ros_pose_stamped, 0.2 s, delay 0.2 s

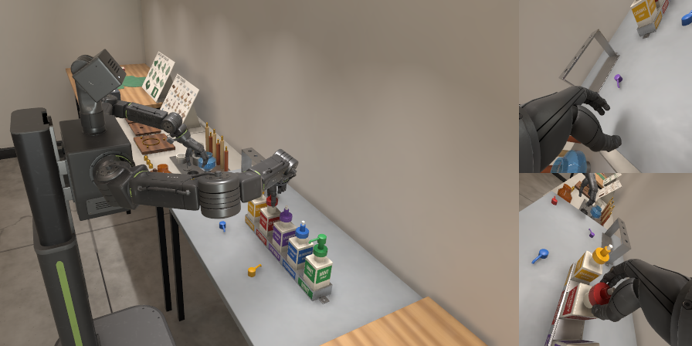R 540 -223 158, -1 -2 -100, 41 91 -2, 33, tips 12 17 104, 20 62 105, 5 62 105, -8 34 52, -17 33 48. L 453 269 89, 0 0 -100, -87 50 0, 45, tips 12 -11 104, 20 -68 105, 5 -68 106, -8 -34 55, -18 -33 50. Base. Camera -46 -1177 829, 43 78 -45, 88 -47 4
right_pose: {position: {x: 0.5401, y: -0.2226, z: 0.1584}, orientation: {x: -0.210, y: -0.978, z: 0.010, w: 0.001}}
right_gripper: {position: 0.0325}
right_thumb: {thumb_x: 0.0122, thumb_y: 0.0170, thumb_z: 0.1045}
right_index: {index_x: 0.0202, index_y: 0.0623, index_z: 0.1054}
right_middle: {middle_x: 0.0053, middle_y: 0.0619, middle_z: 0.1049}
right_ring: {ring_x: -0.0078, ring_y: 0.0338, ring_z: 0.0523}
right_little: {little_x: -0.0172, little_y: 0.0328, little_z: 0.0476}
left_pose: {position: {x: 0.4525, y: 0.2687, z: 0.0895}, orientation: {x: 0.501, y: -0.866, z: 0.000, w: 0.001}}
left_gripper: {position: 0.0449}
left_thumb: {thumb_x: 0.0124, thumb_y: -0.0106, thumb_z: 0.1042}
left_index: {index_x: 0.0199, index_y: -0.0681, index_z: 0.1052}
left_middle: {middle_x: 0.0054, middle_y: -0.0682, middle_z: 0.1055}
left_ring: {ring_x: -0.0083, ring_y: -0.0336, ring_z: 0.0552}
left_little: {little_x: -0.0178, little_y: -0.0330, little_z: 0.0498}
base: {forward: 0.0000, left: 0.0000, turn_left: 0.000}

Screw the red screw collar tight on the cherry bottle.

right_pose: {position: {x: 0.5401, y: -0.2231, z: 0.1577}, orientation: {x: -0.624, y: -0.782, z: 0.005, w: 0.001}}
right_gripper: {position: 0.0178}
right_thumb: {thumb_x: 0.0140, thumb_y: 0.0294, thumb_z: 0.1015}
right_index: {index_x: 0.0191, index_y: 0.0544, index_z: 0.1034}
right_middle: {middle_x: 0.0053, middle_y: 0.0554, middle_z: 0.1032}
right_ring: {ring_x: -0.0079, ring_y: 0.0338, ring_z: 0.0496}
right_little: {little_x: -0.0174, little_y: 0.0329, little_z: 0.0450}
left_pose: {position: {x: 0.4533, y: 0.2689, z: 0.0894}, orientation: {x: 0.501, y: -0.866, z: 0.000, w: 0.001}}
left_gripper: {position: 0.0450}
left_thumb: {thumb_x: 0.0125, thumb_y: -0.0104, thumb_z: 0.1041}
left_index: {index_x: 0.0199, index_y: -0.0676, index_z: 0.1052}
left_ring: {ring_x: -0.0083, ring_y: -0.0336, ring_z: 0.0550}
left_little: {little_x: -0.0176, little_y: -0.0330, little_z: 0.0499}
